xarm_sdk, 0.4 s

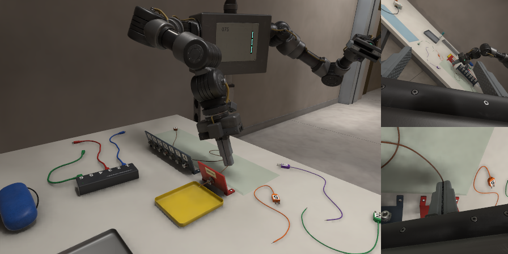R 672 -300 46, 26 19 -95, 64 70 32, 1. L 534 304 306, 65 -76 -7, -66 -61 44, 110. Base. Camera 1215 -590 363, -89 30 -34, 32 95 0
right.set_servo_cartesian([672.4, -300.2, 46.4, 161.5, 3.7, 136.5])
right.set_gripper_position(6)
left.set_servo_cartesian([533.8, 303.6, 306.5, 99.1, -63.7, 32.3])
left.set_gripper_position(850)
base.move(0.0, 0.0, 0.0)

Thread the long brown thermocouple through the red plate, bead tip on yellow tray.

right.set_servo_cartesian([688.8, -318.2, 47.5, 159.9, -2.0, 127.7])
right.set_gripper_position(2)
left.set_servo_cartesian([533.8, 303.3, 306.6, 99.1, -63.7, 32.3])
